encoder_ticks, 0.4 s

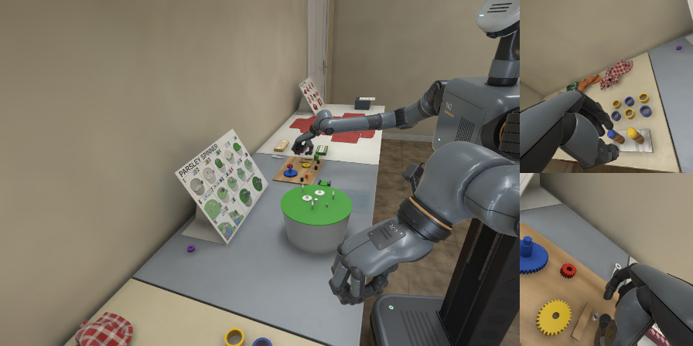R joints 2 58 -7 95 39 -56 32, 563 -514 43, 0 0 -100, 95 -30 0, 11, tips 18 27 107, 26 66 109, 6 44 75, -13 40 67. L joints 97 125 -101 100 -80 52 -173, 475 519 289, -1 -1 -100, -97 -25 1, 23, tips 16 -27 124, 25 -67 125, 6 -67 125, -13 -40 66. Torso joints 693. Base. Camera 565 835 662, 15 -87 -47, -99 -13 -7
2074,2706,1970,3126,2496,1408,2411,11,18,27,107,26,66,109,6,44,75,-13,40,67,3147,3476,902,3186,1142,2640,85,23,16,-27,124,25,-67,125,6,-67,125,-13,-40,66,693,0,0,2048

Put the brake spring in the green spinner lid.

2072,2688,1955,3096,2481,1440,2403,11,17,28,107,25,66,108,6,44,75,-13,40,67,3147,3476,901,3186,1142,2640,84,23,17,-27,124,25,-67,125,6,-67,125,-13,-41,66,693,0,0,2048
